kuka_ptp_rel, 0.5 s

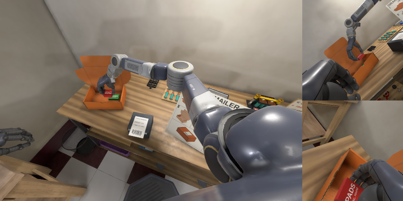R joints 10 81 -90 39 110 -54 -45, 659 -9 117, 0 0 -100, 43 90 0, 45, tips 15 17 124, 21 76 126, 4 76 125, -12 76 122, -27 83 109. L joints 86 73 -90 78 140 -69 -86, 465 336 177, 24 -44 -86, -42 76 -50, 5, tips 15 -37 124, 21 -57 125, 4 -57 125, -12 -58 122, -28 -59 109. Torso joints 605. Base. Head -26 50. Camera 103 -32 641, 57 -28 -77, -44 -90 0

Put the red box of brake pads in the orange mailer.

R: PTP_REL {A1 -3.94, A2 -7.80, A3 0.92, A4 -8.74, A5 1.04, A6 4.37, A7 -8.75}
R: GRIP(30.0)
L: PTP_REL {A1 0.04, A2 -0.12, A3 -0.08, A4 -0.02, A5 -0.06, A6 0.02, A7 -0.12}
L: GRIP(5.4)
SET_torso({t1 1.1})
